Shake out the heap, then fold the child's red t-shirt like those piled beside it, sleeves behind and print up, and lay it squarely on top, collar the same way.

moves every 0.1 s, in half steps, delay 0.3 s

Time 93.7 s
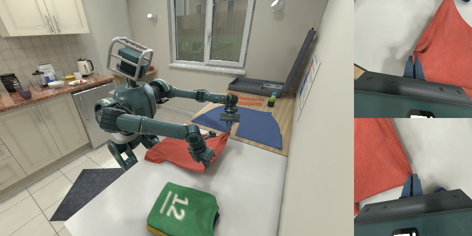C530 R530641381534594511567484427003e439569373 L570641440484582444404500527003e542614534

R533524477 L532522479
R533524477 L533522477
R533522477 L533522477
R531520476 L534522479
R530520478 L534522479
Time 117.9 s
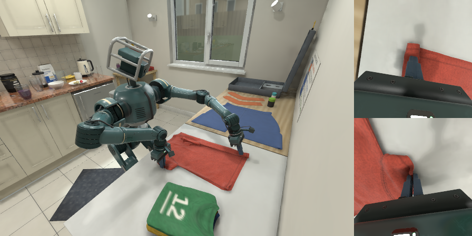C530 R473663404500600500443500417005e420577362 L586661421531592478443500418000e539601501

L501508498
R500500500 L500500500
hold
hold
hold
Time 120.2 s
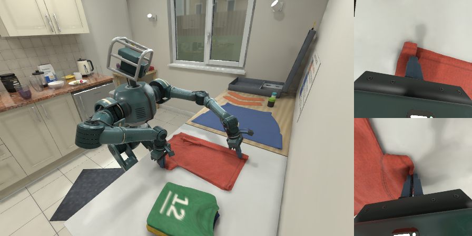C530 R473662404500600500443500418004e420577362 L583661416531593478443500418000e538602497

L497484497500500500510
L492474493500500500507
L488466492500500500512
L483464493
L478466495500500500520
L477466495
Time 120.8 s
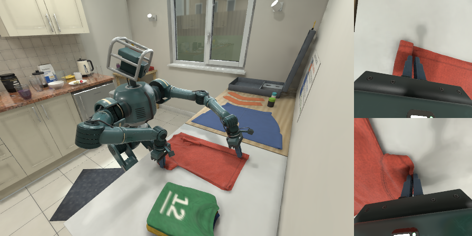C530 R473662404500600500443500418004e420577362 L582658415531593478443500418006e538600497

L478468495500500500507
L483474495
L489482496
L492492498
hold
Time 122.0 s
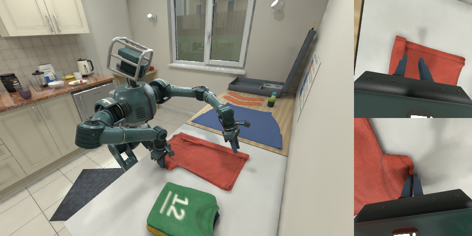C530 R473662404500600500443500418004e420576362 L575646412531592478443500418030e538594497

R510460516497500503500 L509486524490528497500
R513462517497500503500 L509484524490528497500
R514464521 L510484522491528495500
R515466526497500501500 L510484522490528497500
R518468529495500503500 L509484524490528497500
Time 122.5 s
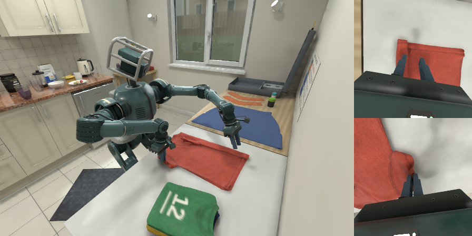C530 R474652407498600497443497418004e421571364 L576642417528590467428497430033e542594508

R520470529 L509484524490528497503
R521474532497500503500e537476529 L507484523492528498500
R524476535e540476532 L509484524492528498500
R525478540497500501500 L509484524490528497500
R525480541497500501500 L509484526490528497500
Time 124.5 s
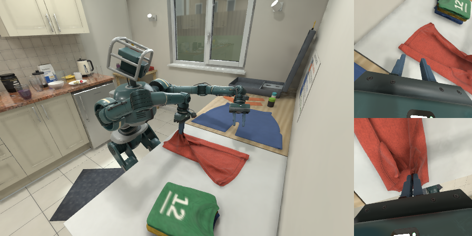C530 R500638447490599486444483419004e460562399 L584626442485572432402500522039e544601535

hold
hold
R503500499 L503500499
hold
R500502500 L500500500
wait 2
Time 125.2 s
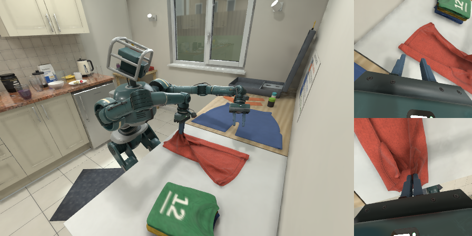C530 R500638446490599486444483419004e460562399 L585626442485572432402500522039e544601535

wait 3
R501500503
R510506516497500501500
R517514531497500503500
R520520536497500503500
R519524533497500503500
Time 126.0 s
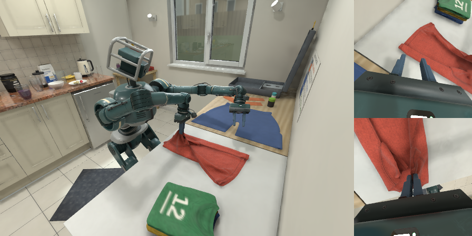C530 R501638447490599486444483419004e460562399 L584626442485572432402500522039e544601535

R518526529496500501500
R519528527496500501500
R516530522497500501500
R513530519497500501500
R510532516497500501500
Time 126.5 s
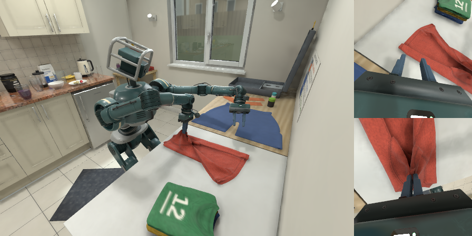C530 R506644456488598482445478419004e468566410 L585626442485572432402500522039e544601535

R508534513497500501500
R506534508497500501500
R503532505497500501500
R501520503497500501500
hold
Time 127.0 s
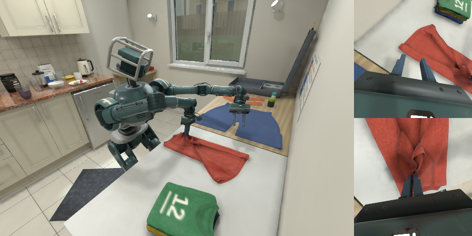C530 R509653460486597480445475420004e472572417 L585626442485572432402500522039e544601535

hold
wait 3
R499502496
R499504491
R499504489
R499504489
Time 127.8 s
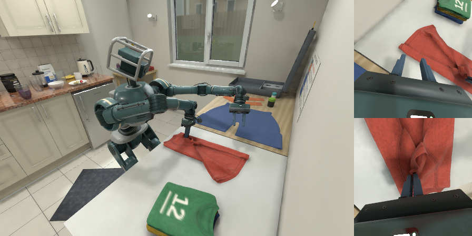C530 R509657461485596478445474420004e474575419 L585626442485572432402500522039e544601535

R499504489
R499504489
hold
hold
hold
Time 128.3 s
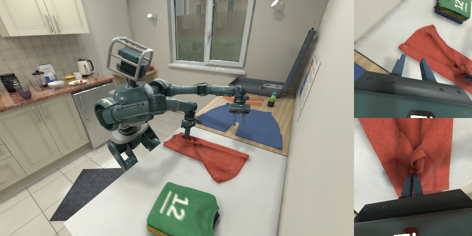C530 R509658458485596478445474420004e473575417 L585626442485572432402500522039e544601535

hold
R500500500500500500519
hold
hold
hold
hold
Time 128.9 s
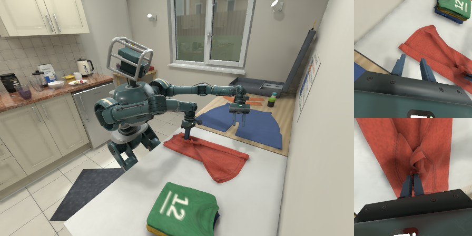C530 R509658457485596478445474420012e473575417 L585626442485572432402500522039e544601535

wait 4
R509498511506500496500
R519494525513500492500
R526480531516500488500
R529462528519500487500
R527448513516500488500
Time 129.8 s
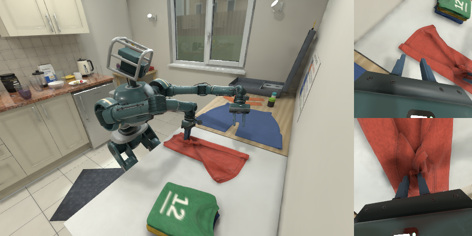C530 R510658458486597480445476420023e473575417 L585626442485572432402500522039e544601535

R522444490511500491503
R518456464505498491500
R517468440501496490500
R514476429499496491500
R513478426498498493503
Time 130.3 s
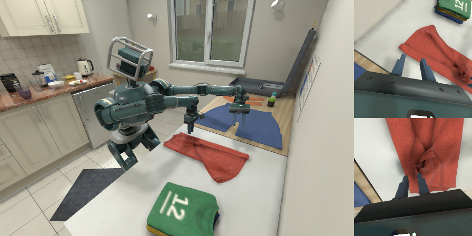C530 R517647462496600494444493418026e471572412 L585626442485572432402500522039e544601535

R516480425498498493500e471484459
R515480427498496493500
R514480425497496491500
R513480426497498491504
R514478425499498491500
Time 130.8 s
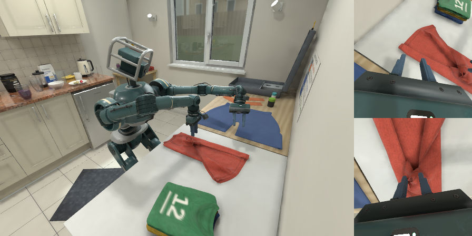C530 R521640444505600494446497416029e464567400 L585626442485572432402500522039e544601535

R515482427498496493500
R519492426496496492500
R523502428495496490500
R526514431495496490500
R530520432495494490500
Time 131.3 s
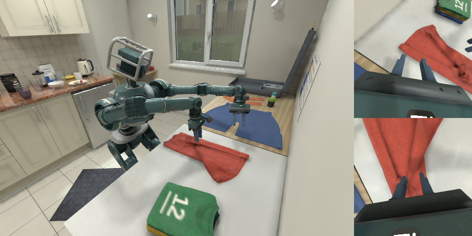C530 R525635424513599492448500414033e456566389 L584626442485572432402500522039e544601535

R533524431495494490500
R531524430495496490500
R530524432495496490500
R531524434495494490500
R532524433495494490500
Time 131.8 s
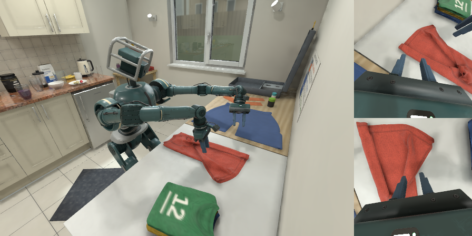C530 R533638404522597489453501412033e452570383 L585626442485572432402500522039e544601535

R531522434495494490500
R526518445494496492500
R516514463496498494500
R508506482
R502502494
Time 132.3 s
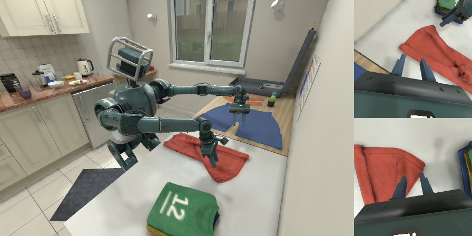C530 R541645386531594486457501410033e452578379 L585626442485572432402500522039e544601535

hold
hold
R500504500500506500500
R499508497500512500503
R495514496500520500500
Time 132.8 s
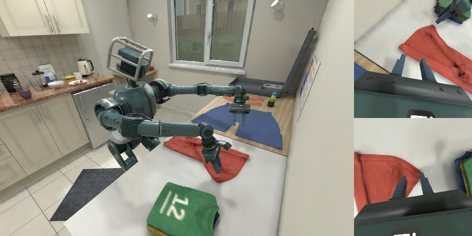C530 R543647381534593484458500409033e452580379 L585626442485572432402500522039e544601535

R495518496501526498500e508494509
R495520496501528498500
R496520494500530500500
R494522494500530500500
R495524496500526500500
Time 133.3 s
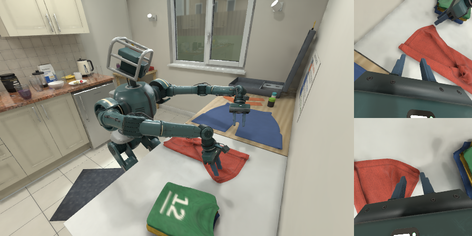C530 R543650380531593479443501418036e454580380 L585626442485572432402500522039e544601535

R496528499500516500500
R498530499
R500526500
R500520500
R500510500
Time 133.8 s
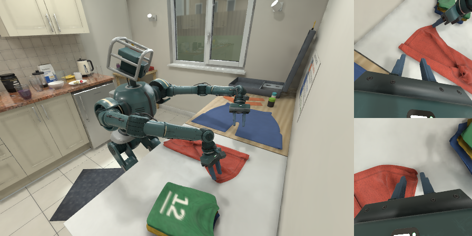C530 R541657379526593473427501432036e457582383 L585626442485572432402500522039e544601535

hold
R500500500
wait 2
R500502500
R500506500
R500506500
R500506500
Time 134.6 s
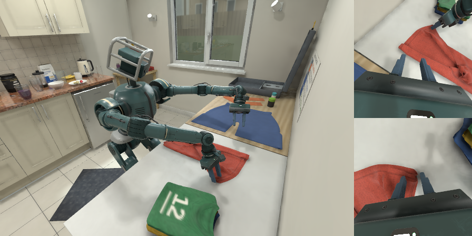C530 R541661379526593473427501431036e457584383 L585626442485572432402500522039e544601535

R500506500
R500506500
R500506500
R500506500500500500495
R501506503
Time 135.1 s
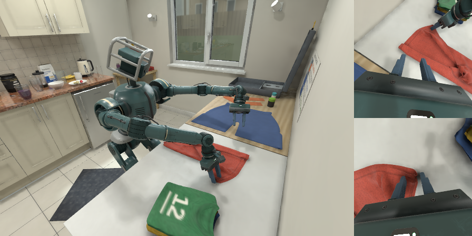C530 R541662379526593473427501431036e457585383 L585626442485572432402500522039e544601535

R503506503499500502493
R504506506
R505508504499500502493
R504508506
R503506505502500501494
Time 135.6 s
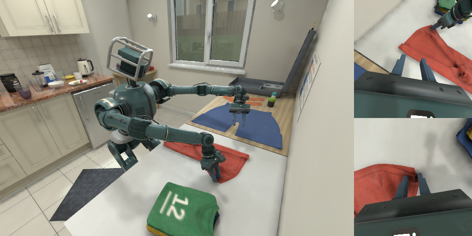C530 R542662379526592473427500431025e458585383 L584626442485572432402500522039e544601535

R504508506
R505506504499500502494
R506506506499500502494
R506508506
hold
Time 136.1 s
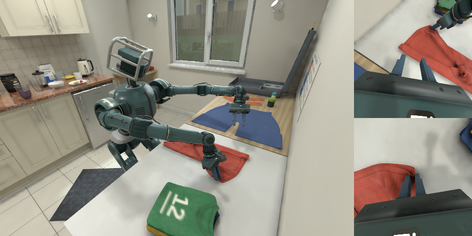C530 R543662381527593473427501431008e459586384 L584626442485572432402500522039e544601535

R501506503
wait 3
R502500501
R504490501
R506478500
R507468498
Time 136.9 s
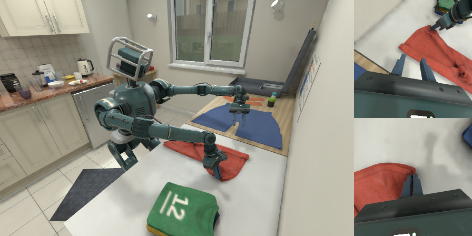C530 R544662381526593473427500432004e460586386 L584626442485572432402500522039e544601535

R511466499498498499500
R516470503497498497500
R521472507496496494500
R522472509494496494500
R525476512494496494500
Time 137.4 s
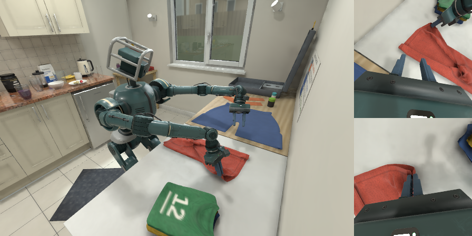C530 R546655381526592472428500431004e460584386 L584626442485572432402500522039e544601535

R527482515494494494500
R526486517494494494500
R529488520494494494500
R529492520494494494500
R529496520496494494500
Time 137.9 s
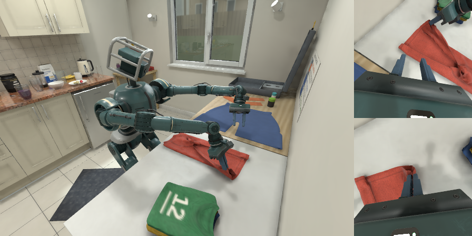C530 R553649385533589469431500428004e463582390 L585626442485572432402500522039e544601535

R527500519496494494500
R527506521496494494500
R527510521496496494500
R524514522496496494500
R524516522496496494500
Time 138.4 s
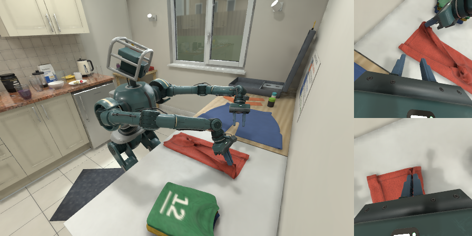C530 R561648390539586466435500424004e467583396 L584626442485572432402500522039e544601535

R523516520496498494500
R522518517
R520524517
R518526516
R514526515
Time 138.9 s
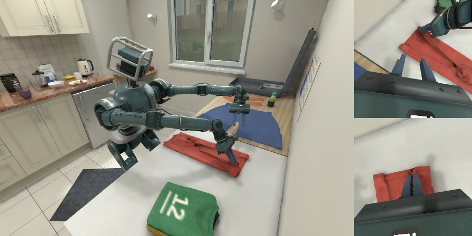C530 R567652396544582464437500422004e471588403 L585626442485572432402500522039e544601535

R512522510
R510516507
R505508504
R501502503
hold
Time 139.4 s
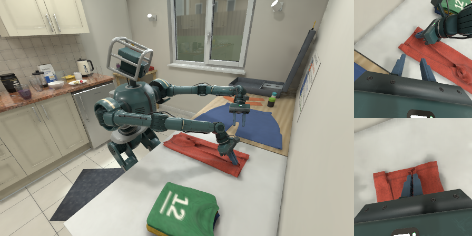C530 R572658399544582464437500422004e475595410 L585626442485572432402500522039e544601535

hold
R497502495
R496506492
R497504495
R498502499
hold
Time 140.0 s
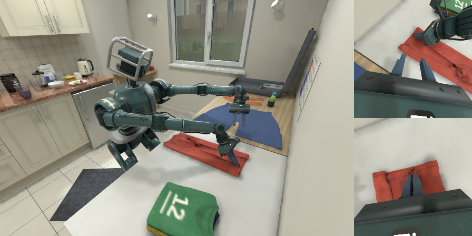C530 R572659400544582464437500422004e475596411 L585626442485572432402500522039e544601535

hold
R500500500500500500518
hold
hold
hold
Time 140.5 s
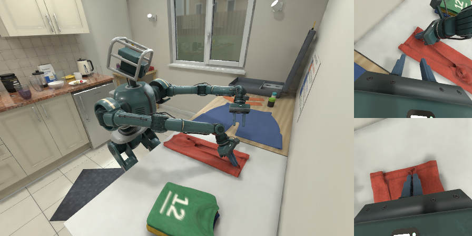C530 R571660399544582464437500422004e475596410 L585626442485572432402500522039e544601535

hold
hold
R506496513
R511488525
R509470530
R500452525
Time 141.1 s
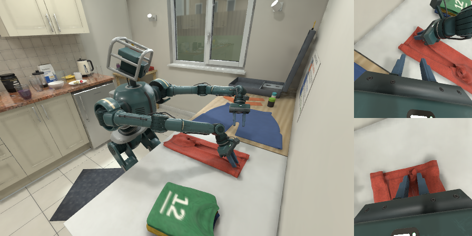C530 R571660399544582464437500422022e475596410 L585626442485572432402500522039e544601535

R486444525501498503500
R470446522503498505503
R453456521506498506500
R440468523508496509503
R434472523508496513500
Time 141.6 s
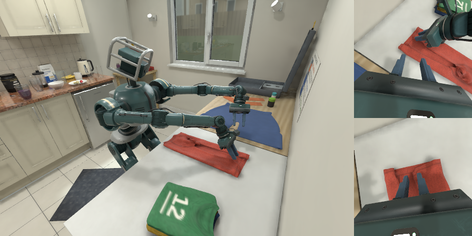C530 R572650406544582465438500422022e475590412 L585626442485572432402500522039e544601535

R435474525510496514500e471452467
R435474527510496514500
R433474525508496513503
R433474525508496513500
R435478527510498514500
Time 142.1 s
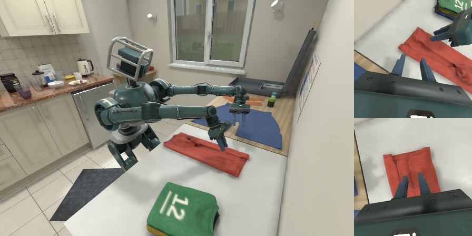C530 R556640412538588472440500420026e467575401 L585626442485572432402500522039e544601535

R437486534510498514500
R437496539508498513500
R438504543509500511500
R441510546509500511500
R441512546506500513500
